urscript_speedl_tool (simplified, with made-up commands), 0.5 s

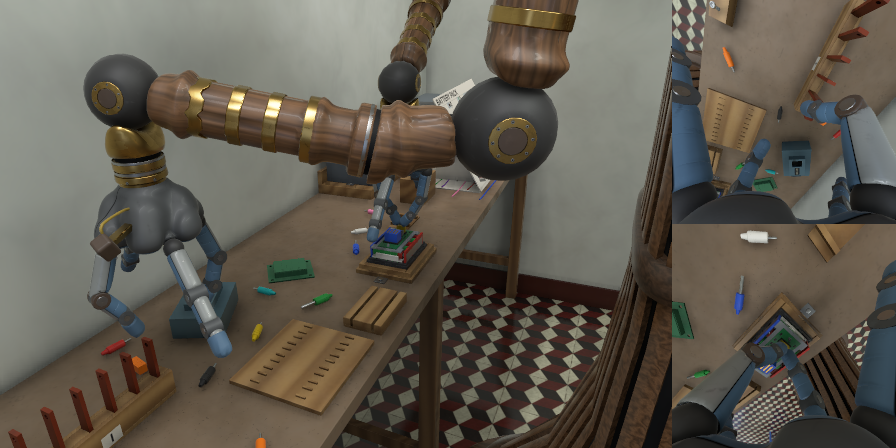R 116 421 1025, 0 100 0, 88 0 -47, 0, tips 0 -7 179, 146 0 158, 0 8 179, -145 0 158. L -240 355 585, 0 100 1, -76 0 -65, 71, tips 0 45 179, 146 0 158, 0 -45 179, -144 0 160. Base. Camera 513, -2 39 92, 100 5 0

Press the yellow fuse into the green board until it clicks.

right: speedl(in_tool([0.000, 0.002, 0.031, 0.00, 0.00, 0.00]), a=5)
right: rq_move(255)
right: set_thumb([0.000, 0.046, -0.039])
right: set_index([-0.028, 0.000, 0.020])
right: set_middle([0.000, -0.058, -0.060])
right: set_ring([0.025, 0.000, 0.016])
left: speedl(in_tool([0.001, 0.000, 0.000, 0.00, 0.00, 0.00]), a=5)
left: rq_move(163)
left: set_thumb([0.000, 0.000, 0.000])
left: set_index([0.000, 0.000, 0.000])
left: set_middle([0.000, 0.000, 0.000])
left: set_ring([0.000, 0.000, 0.000])
set_base([0.000, 0.000, 0.000])
